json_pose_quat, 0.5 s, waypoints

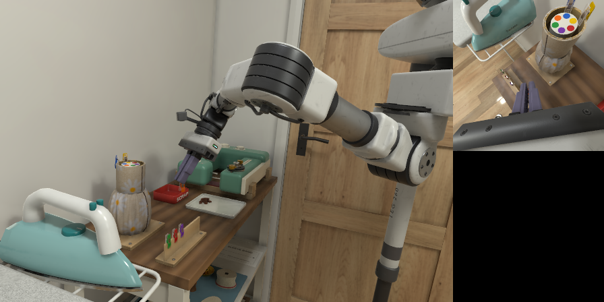R 715 -119 162, 42 36 -83, 65 -76 0, 4. Camera 618 629 401, -2 -98 -21, -100 0 7
{"arm": {"position": [0.715, -0.119, 0.162], "rotation": [0.099, -0.898, -0.333, -0.271], "gripper": 0.004}}

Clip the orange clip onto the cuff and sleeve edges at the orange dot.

{"arm": {"position": [0.797, -0.102, 0.243], "rotation": [-0.003, -0.957, 0.018, -0.290]}}
